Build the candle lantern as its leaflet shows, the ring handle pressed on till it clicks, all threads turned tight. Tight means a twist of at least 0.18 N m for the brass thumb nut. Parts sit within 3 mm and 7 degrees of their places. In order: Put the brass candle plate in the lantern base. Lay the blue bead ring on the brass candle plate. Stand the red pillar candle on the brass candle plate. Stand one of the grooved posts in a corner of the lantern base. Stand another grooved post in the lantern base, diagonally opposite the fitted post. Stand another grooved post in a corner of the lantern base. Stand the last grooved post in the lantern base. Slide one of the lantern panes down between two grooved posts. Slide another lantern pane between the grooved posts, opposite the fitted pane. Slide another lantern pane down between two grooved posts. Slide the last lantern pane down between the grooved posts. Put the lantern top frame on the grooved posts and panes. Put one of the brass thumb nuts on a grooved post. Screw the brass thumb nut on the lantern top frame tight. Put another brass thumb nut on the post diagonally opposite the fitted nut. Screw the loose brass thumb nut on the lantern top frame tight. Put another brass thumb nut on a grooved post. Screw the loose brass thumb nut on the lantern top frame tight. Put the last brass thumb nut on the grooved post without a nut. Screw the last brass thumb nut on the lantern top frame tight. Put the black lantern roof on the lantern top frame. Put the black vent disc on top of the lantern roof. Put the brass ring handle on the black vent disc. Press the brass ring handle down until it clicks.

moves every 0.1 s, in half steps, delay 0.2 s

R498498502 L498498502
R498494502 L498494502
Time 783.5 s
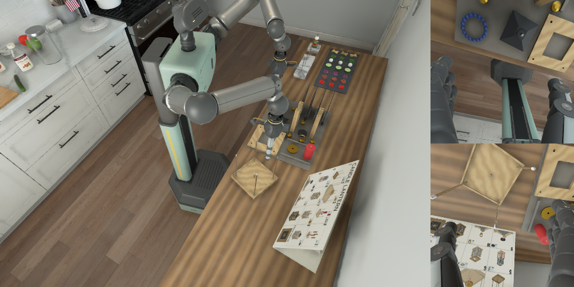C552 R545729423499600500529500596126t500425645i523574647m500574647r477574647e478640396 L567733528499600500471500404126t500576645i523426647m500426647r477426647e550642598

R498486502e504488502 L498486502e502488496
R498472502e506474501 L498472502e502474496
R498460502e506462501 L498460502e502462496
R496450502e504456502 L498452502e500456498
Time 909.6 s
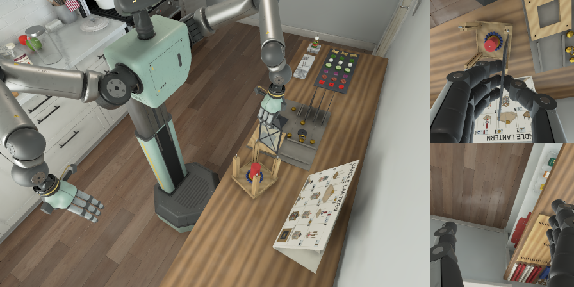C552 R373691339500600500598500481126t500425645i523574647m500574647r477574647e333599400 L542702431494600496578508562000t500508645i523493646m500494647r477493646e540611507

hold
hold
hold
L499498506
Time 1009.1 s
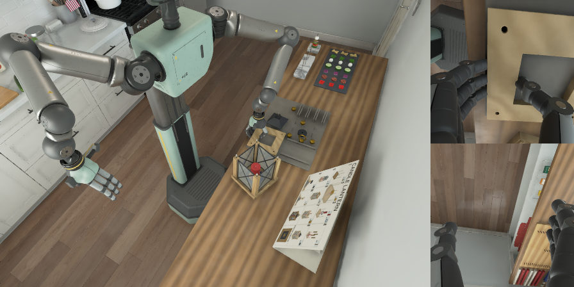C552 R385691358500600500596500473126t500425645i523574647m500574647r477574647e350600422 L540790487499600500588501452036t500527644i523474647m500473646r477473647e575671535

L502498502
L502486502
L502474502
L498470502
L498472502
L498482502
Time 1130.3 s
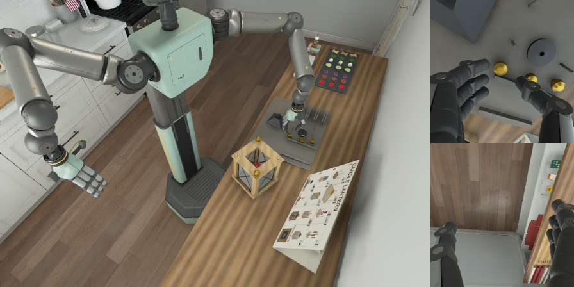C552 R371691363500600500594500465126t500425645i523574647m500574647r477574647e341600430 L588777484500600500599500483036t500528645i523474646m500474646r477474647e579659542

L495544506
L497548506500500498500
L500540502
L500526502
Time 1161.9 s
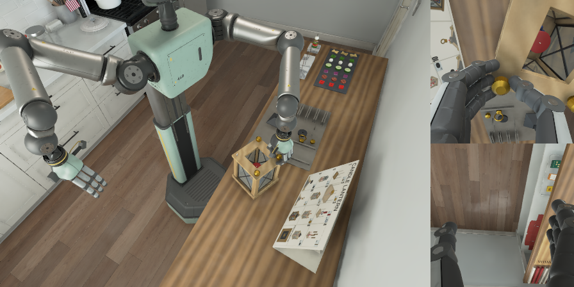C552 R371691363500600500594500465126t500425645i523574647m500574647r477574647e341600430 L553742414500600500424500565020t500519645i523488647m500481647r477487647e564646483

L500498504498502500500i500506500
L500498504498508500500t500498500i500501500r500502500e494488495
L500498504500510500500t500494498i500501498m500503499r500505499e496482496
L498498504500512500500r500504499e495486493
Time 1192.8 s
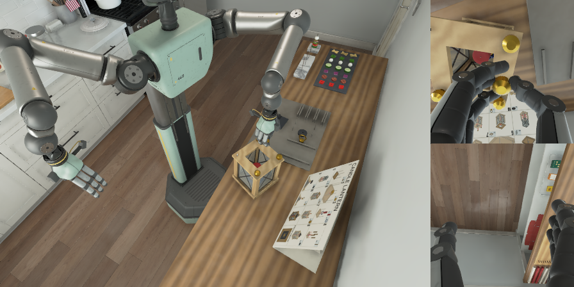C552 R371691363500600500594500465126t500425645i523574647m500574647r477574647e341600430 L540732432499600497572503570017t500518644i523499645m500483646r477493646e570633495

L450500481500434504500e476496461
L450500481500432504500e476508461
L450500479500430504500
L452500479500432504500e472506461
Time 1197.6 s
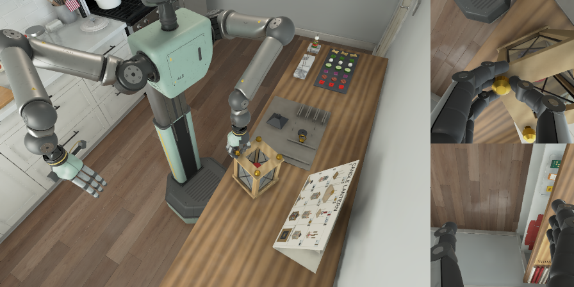C552 R371691363500600500594500465126t500425645i523574647m500574647r477574647e341600430 L509741424496600503600504502017t500518644i523499645m500483646r477493646e550626471

L506500497500618500500e459468484
L506500497500618500500
L505498494500618498500e469482487
L503498494498618498500e485500490
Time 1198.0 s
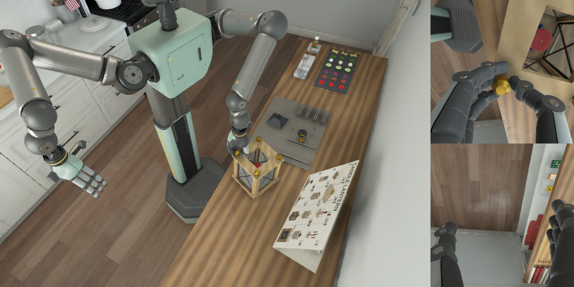C552 R371691363500600500594500465126t500425645i523574647m500574647r477574647e341600430 L510741423499600505565504424017t500517644i523499645m500483646r477493647e542619468

L501500494498618500500e498506496
L501500494500620500500e502510496
L499498494500620498500e500510496
L496498496498618498500e496500498
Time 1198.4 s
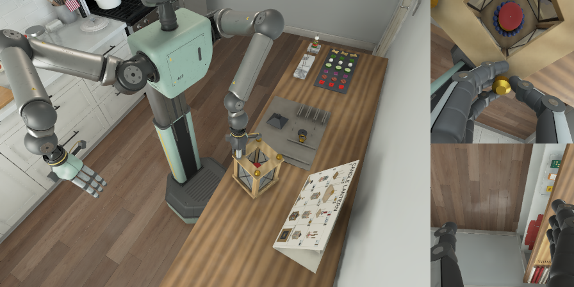C552 R371691363500600500594500465126t500425645i523574647m500574647r477574647e341600430 L510741422503600503482504402017t500517644i523499645m500483646r477493647e539617467

L494498497498620500500e496496500
L494498497498618500500
L494498499498618500500e488486499
L494498501498620500500e494492499
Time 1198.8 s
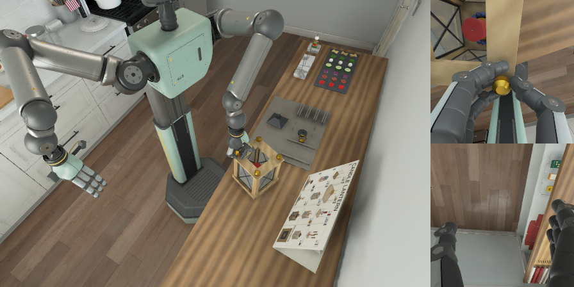C552 R371691363500600500594500465126t500425645i523574647m500574647r477574647e341600430 L509741421504600500412503452017t500518644i523499645m500483646r477493647e538617466

L494500501500620500500
L494500503500610500500t500494499m500507498r500502500
L496498504498572500500t500498500m500502500r500501500e490490501
L498498502498532500500t500500499m500499500r500499500e502504500
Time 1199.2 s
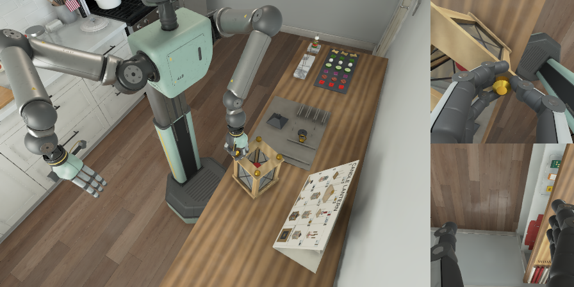C552 R371691363500600500594500465126t500425645i523574647m500574647r477574647e341600430 L508741421501600496411503546017t500518645i523499645m500484646r477493646e535612467

L500500502500510500500t500500499i500499500
Lt500501500i500498500m500499500r500498500
Lt500501500m500498500
Lt500503500i500496500m500496500r500495500
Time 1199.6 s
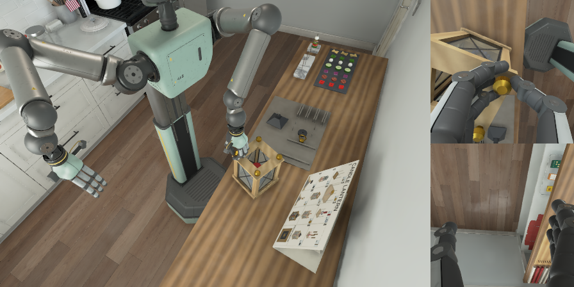C552 R371691363500600500594500465126t500425645i523574647m500574647r477574647e341600430 L508741421501600496419503558020t500520645i523499645m500482646r477493646e535612467

Lt500507500i500490501m500494500r500489500
Lt500507500i500486502r500484500
Lt500504500i500485502m500498500r500484500
Lt500501500i500489501r500493500
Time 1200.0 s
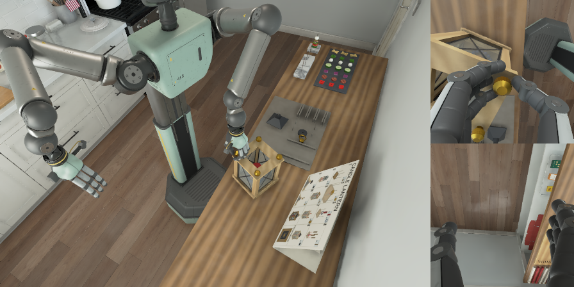C552 R371691363500600500594500465126t500425645i523574647m500574647r477574647e341600430 L508741421501600496419503558028t500524645i523493645m500478646r477487646e535612467

L500498504500498500500t500498500m500502500r500500501
L500498504500492500500t500497500r500503500
L502498502498460500500t500497500i500498500
L504498500498418500500e534540502
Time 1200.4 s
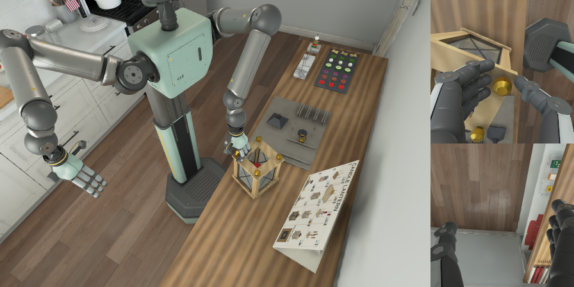C552 R371691363500600500594500465126t500425645i523574647m500574647r477574647e341600430 L508741421501600496417503556029t500525645i523480646m500478646r477478647e536613467

L506498501500392502500
L508500503502382502500t500499500
L508498503502382502500
L506498505500384502500
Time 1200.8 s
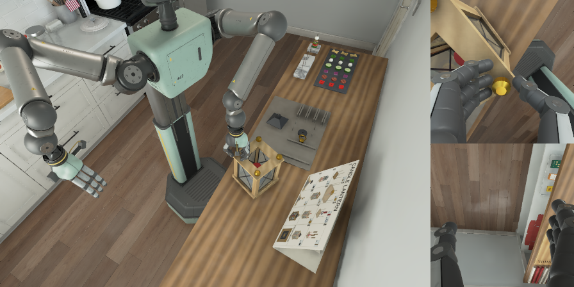C552 R371691363500600500594500465126t500425645i523574647m500574647r477574647e341600430 L509741421503600498401503488027t500523645i523479647m500479646r477479646e543621468

L505498507500384502500
L505498509500384502500
L505498509498386504500
L505498509498386502500
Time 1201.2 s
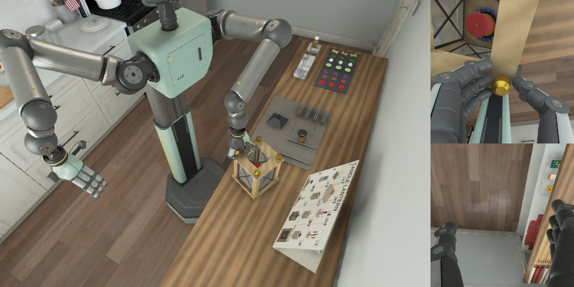C552 R371691363500600500594500465126t500425645i523574647m500574647r477574647e341600430 L510741421502600501437502423026t500523645i523479647m500479646r477479646e547626469

L503498510498384502500e517522510
L499498510498382502500e511514507
L497498512498382502500e515520510
L495498512498386500500e512526505
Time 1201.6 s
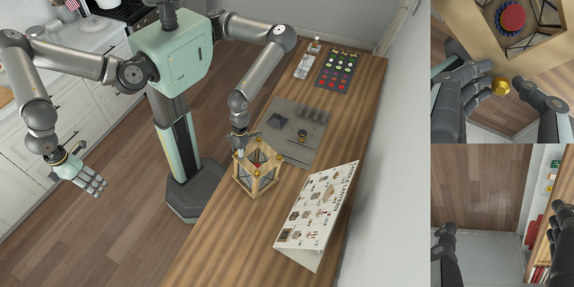C552 R371691363500600500594500465126t500425645i523574647m500574647r477574647e341600430 L511741423500600500528500404026t500523645i523479647m500479646r477479646e553633472

L497498510500386500500e512528505
L495498508500384502500e504520500
L493500505500384500500e500504498
L493500507500384500500e493498493
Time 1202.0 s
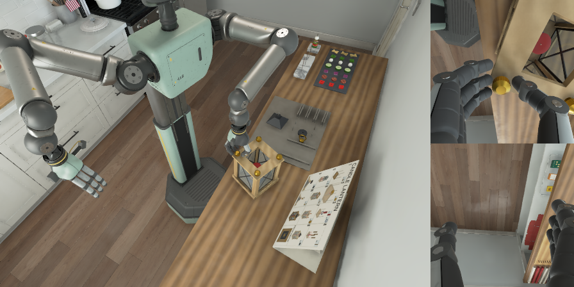C552 R371691363500600500594500465126t500425645i523574647m500574647r477574647e341600430 L510741424500600500586500448026t500523645i523479647m500479646r477479646e555638473

L491498505500384500500e496502496
L492498503500384500500e493496493
L492500501500382500500e495502493
L494498499498386500500e493494493
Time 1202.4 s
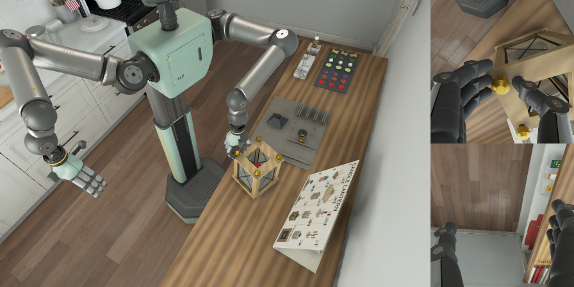C552 R371691363500600500594500465126t500425645i523574647m500574647r477574647e341600430 L508741424500600500591500542026t500523645i523479647m500479646r477479646e555638473

L494498497498386502500t500496500i500504500m500504500r500504500
L496498496500384502500t500495500i500505500m500505500e493498493
L498500498500384502500t500495500r500504500e491496493
L498498496500386500500t500495500i500505500m500499500r500504500
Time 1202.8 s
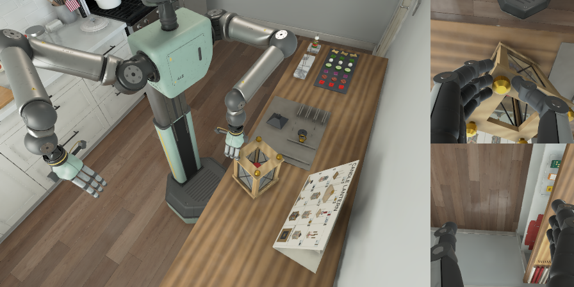C552 R371691363500600500594500465126t500425645i523574647m500574647r477574647e341600430 L507741423499600500538500593024t500521645i523480647m500480646r477480646e554639472

L498498498500420500500t500501500i500505500m500499500r500504500
L500498500500466500500t500501500i500505500r500504500
L502498504500492500500i500505500r500505500
Li500505500
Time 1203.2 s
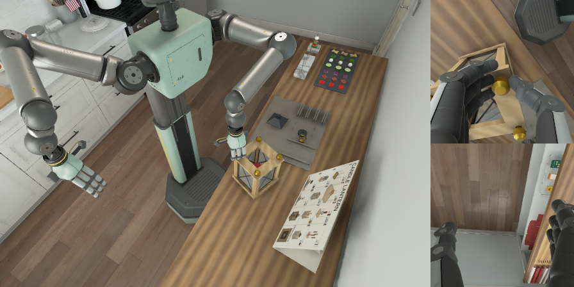C552 R371691363500600500594500465126t500425645i523574647m500574647r477574647e341601430 L507741422500600500470500596021t500519645i523487647m500481647r477485646e554641471

Li500505500r500505500
L500498504498504500500i500505500r500505500
L500500504498508500500i500505500r500499500
L500500504500512500500t500496499i500501499m500502499r500501499
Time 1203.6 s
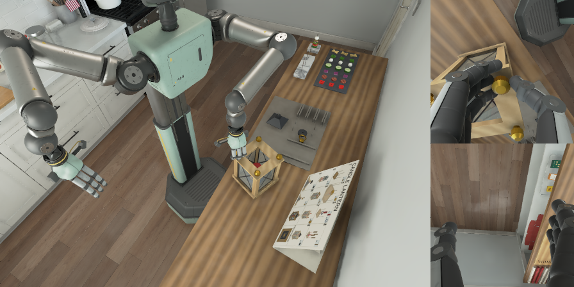C552 R371691363500600500594500465126t500425645i523574647m500574647r477574647e341601430 L507741422500600500470500596021t500519645i523492647m500480647r477488647e554641471

L500498504500514500500t500493498i500501499m500504499r500503499
L499498506500542500500t500494498r500503499
L499498508500584500500t500494498m500504499r500503499e490476495
L501498510500610498500t500494498i500501499m500504499r500503499e488466495
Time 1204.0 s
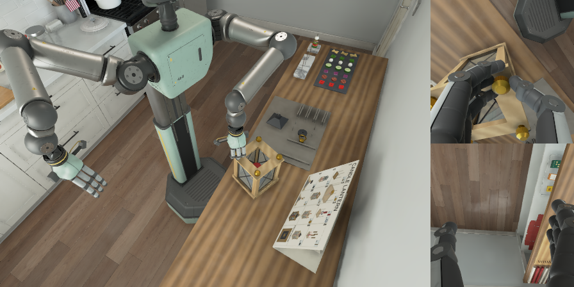C552 R371691363500600500594500465126t500425645i523574647m500574647r477574647e341601430 L507741423500600500488500599018t500518645i523494646m500481646r477490647e554640472

L503498510500618500500t500493498m500505499r500504499e488466497
L505498509500618500500t500492497i500502499r500504498e490470499
L507498507500618500500t500491496m500506498r500505498e490470499
L507498507500618500500t500490496i500502499e486470497
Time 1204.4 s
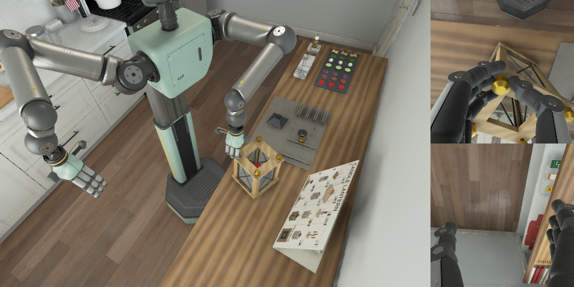C552 R371691363500600500594500465126t500425645i523574647m500574647r477574647e341600430 L507741424500600500558500582017t500517645i523495645m500482646r477490647e552634471

L508498505500618500500e484468496
L508498503500618498500t500491497e482466496
L508498501500616498500e481470494
L506498499500618500500e479470494
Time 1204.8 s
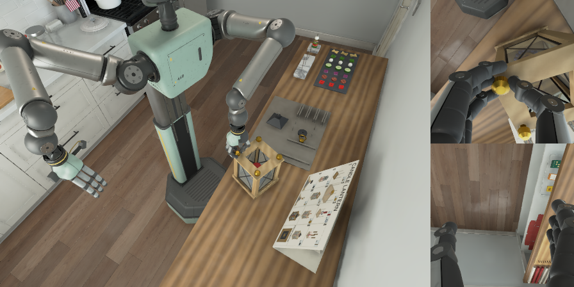C552 R371691363500600500594500465126t500425645i523574647m500574647r477574647e341600430 L509741424500600500600500497017t500516644i523497644m500482646r477490646e549626471

L506498499500618500500
L504498496500618498500
L504498496500618498500e467470488
L503498494500620498500
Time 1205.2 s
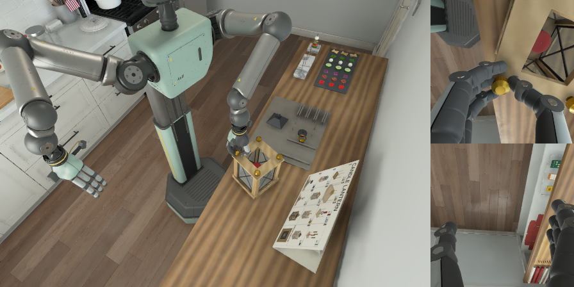C552 R371691363500600500594500465126t500425645i523574647m500574647r477574647e341600430 L510741424499600500571501429017t500516644i523497644m500482646r477490646e546621470

L501498494500616500500
L498498496500616500500e481488492
L498498496498618500500e492498495
L496498498498616500500e500506496
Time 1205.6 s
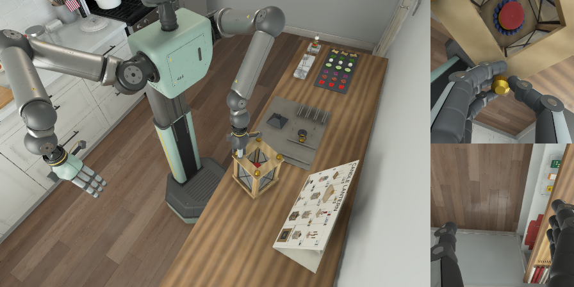C552 R371691363500600500594500465126t500425645i523574647m500574647r477574647e341601430 L511741422500600501490501401017t500516644i523497644m500481646r477490646e539615468

L496498498500616500500e498506496
L494498499500618498500e500508496
L494498499498618498500e506512499
L494498501500618500500e504510498
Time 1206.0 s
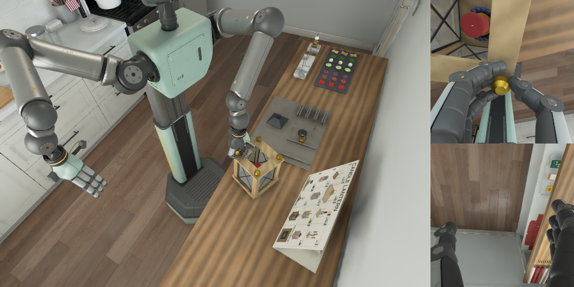C552 R371691363500600500594500465126t500425645i523574647m500574647r477574647e341600430 L509741421500600500412500453017t500516644i523497644m500482646r477490646e538616467

L494498503500616500500e498502498
L494498503500618500500
L493498505500618500500t500493497
L495498506498588500500t500497499m500503499r500502499
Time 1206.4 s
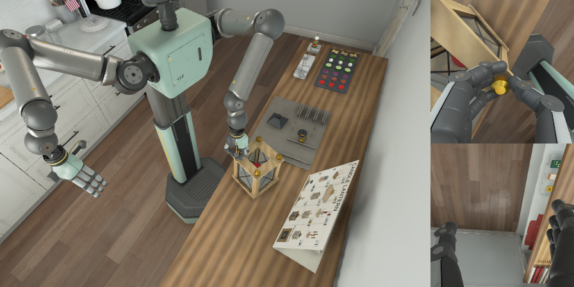C552 R371691363500600500594500465126t500425645i523574647m500574647r477574647e341600430 L508741421500600500407500537017t500516644i523497644m500482646r477490646e538616467

L498498504498544500500t500499500m500499500r500499500
L500498502500514500500t500501500i500499500
Lm500499500r500499500
Lt500501499i500498500m500499500r500498500
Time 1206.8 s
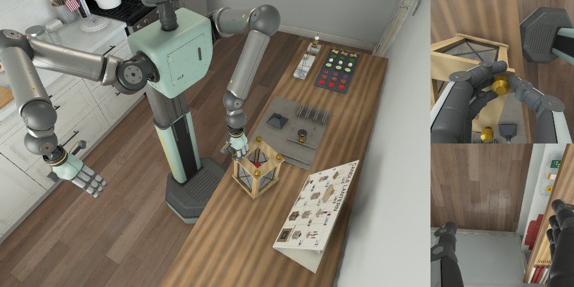C552 R371691363500600500594500465126t500425645i523574647m500574647r477574647e341600430 L507741422500600500430500571018t500517645i523497644m500481646r477489646e535613466

Lt500501499i500497500m500497500r500497500
Lt500505500i500492501m500494500r500492500
Lt500506500i500487502m500495500r500488500
Li500486502m500498500r500488500
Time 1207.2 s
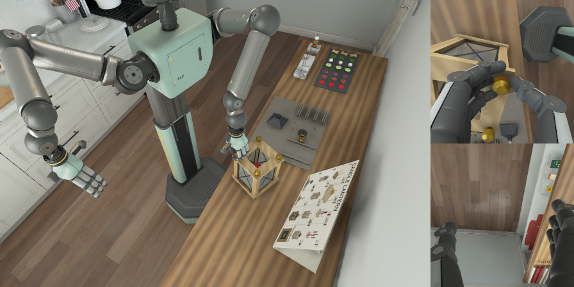C552 R371691363500600500594500465126t500425645i523574647m500574647r477574647e341600430 L507741421500600500430500571022t500519645i523495644m500479646r477488646e534613466

Lt500502500r500495500
L500498504500496500500t500499500i500494501m500502500r500500501
L502498504500482500500m500503500r500502500
L504498500500442500500r500502500
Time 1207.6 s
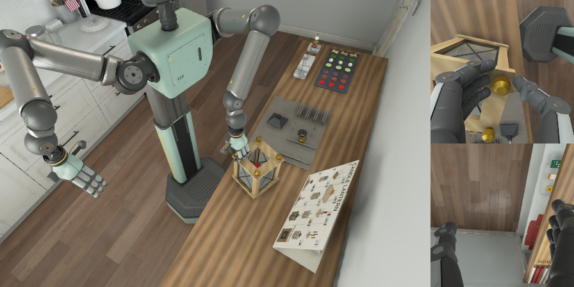C552 R371691363500600500594500465126t500425645i523574647m500574647r477574647e341600430 L507741421500600500429500571030t500524645i523481646m500476646r477477646e534613466

L506498499500402502500
L508498499498384502500
L508500503498380500500
L508500503500382500500e524530505
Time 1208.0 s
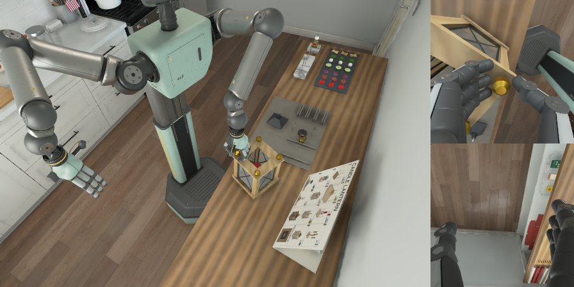C552 R371691363500600500594500465126t500425645i523574647m500574647r477574647e341600430 L508741421499600500401499516026t500523645i523480647m500479646r477479646e540618468

L506498505500380500500e524530505
L505498507500382500500
L507498509500380500500
L507500509500382500500
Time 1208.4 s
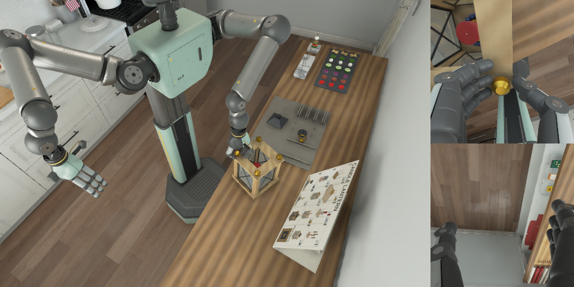C552 R371691363500600500594500465126t500425645i523574647m500574647r477574647e341600430 L510741421500600500425500433026t500523645i523480647m500479646r477479646e547624469

L505498511500382500500e519528508
L501498510498382500500e517526508
L499498512498382500500e517530508
L497500512500380500500e515532506
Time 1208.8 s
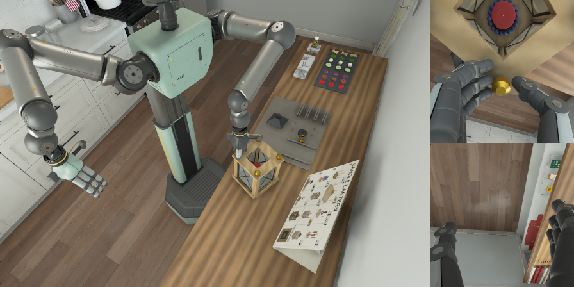C552 R371691363500600500594500465126t500425645i523574647m500574647r477574647e341600430 L511741422500600500493500400026t500523645i523480647m500479646r477479646e551630471

L497500510500380502500e510532503
L497498510500380500500
L495498510500380500500
L493498507500380500500e504516500
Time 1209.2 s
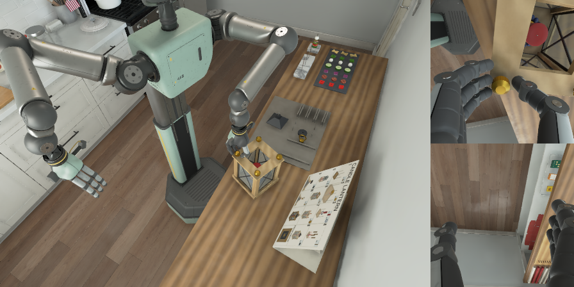C552 R371691363500600500594500465126t500425645i523574647m500574647r477574647e341600430 L510741424500600500573500432026t500523645i523480647m500479646r477479646e554636473

L491500505500380502500e498502498
L492500503500382500500e493492493
L492498503500380500500e493494493
L492498499498382500500e493494493
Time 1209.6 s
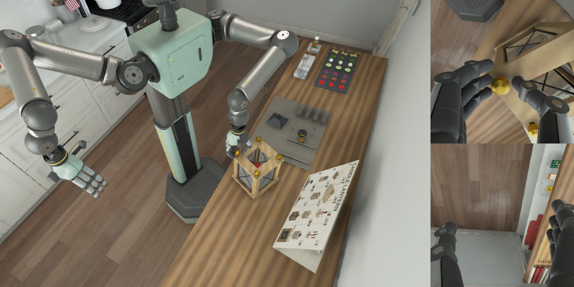C552 R371691363500600500594500465126t500425645i523574647m500574647r477574647e341601430 L509741424499600500599501514026t500523645i523480647m500479646r477479646e556640474

L492498499498380500500t500498500i500502500m500501500r500502500e491500491
L494498497500382500500t500496500i500505500m500504500r500505500e491494491
L496498496500380502500t500496500e493500493
L498498496498378502500t500496500i500505500m500504500r500505500
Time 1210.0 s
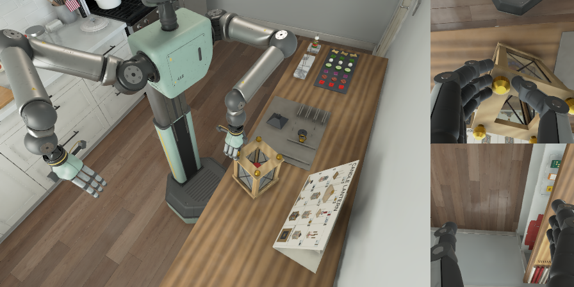C552 R371691363500600500594500465126t500425645i523574647m500574647r477574647e341600430 L507741424500600500543500590024t500521645i523481647m500480646r477480646e554639472

L498500498500392500500t500496500i500505500m500505500r500505500
L500500500500434500500t500501500i500505500m500499500r500505500e498516496
L502498502500478500500t500501500i500505500m500499500r500505500
Li500505500r500500499
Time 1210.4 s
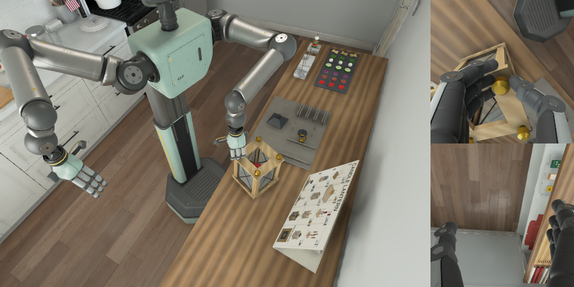C552 R371691363500600500594500465126t500425645i523574647m500574647r477574647e341601430 L507741422500600500474500597018t500518645i523486647m500482647r477485647e554642472

Li500505500r500499500
Li500505500
L500498504498506500500t500499500i500501500m500501500r500501500
L500498504498510500500t500496499i500501499m500503499r500502499
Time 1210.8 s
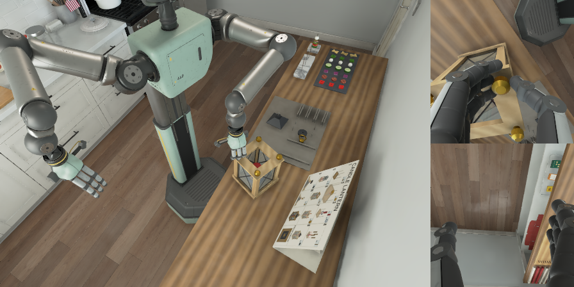C552 R371691363500600500594500465126t500425645i523574647m500574647r477574647e341600430 L507741422500600500470500595021t500520645i523492647m500480647r477486646e554642471

L500500504500512500500t500495498r500503499
L500500504500522500500
L501498506500560500500t500496499i500501500m500504499
L501498510500596500500t500496499r500502500e492474497
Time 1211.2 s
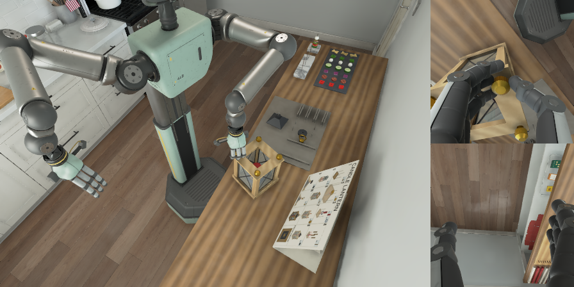C552 R371691363500600500594500465126t500425645i523574647m500574647r477574647e341600430 L507741422500600500478500598019t500518644i523493646m500481647r477487646e554642472

L503498510500614500500t500495498i500502499m500505499r500503499e490466497
L505498509500616500500t500493498e492468499
L507498509500618500500i500502499m500506499r500504499e490468499
L507498507500618500500t500492497i500502499m500506498r500504499e490468499
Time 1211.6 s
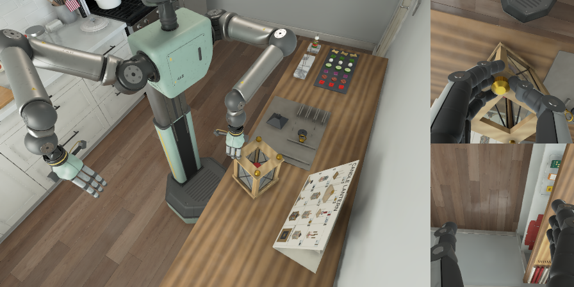C552 R371691363500600500594500465126t500425645i523574647m500574647r477574647e341600430 L507741424500600500546500589018t500517644i523495646m500482647r477488646e553637472

L508498505500618498500t500492497e488470497
L508498503500620498500t500491497i500502499m500507498r500505498e486466497
L508498501500618500500e484468496
L508498501500618500500e481470494
